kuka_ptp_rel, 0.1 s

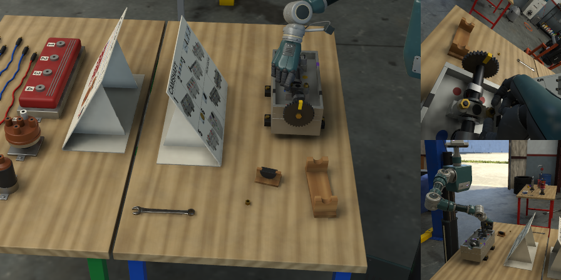R joints 60 52 -85 102 99 -52 -59, 440 -96 145, 0 0 -100, -9 100 0, 12, tips 18 28 106, 17 66 107, 7 43 74, -10 40 66, -22 39 60. Torso joints 861. Base. Camera -17 1504 1308, 32 -70 -64, -91 -41 0

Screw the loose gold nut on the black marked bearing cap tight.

PTP_REL {A1 0.88, A2 -1.65, A3 -0.32, A4 -2.33, A5 2.86, A6 -3.81, A7 -6.83}
GRIP(11.8)
SET_torso({t1 1.0})
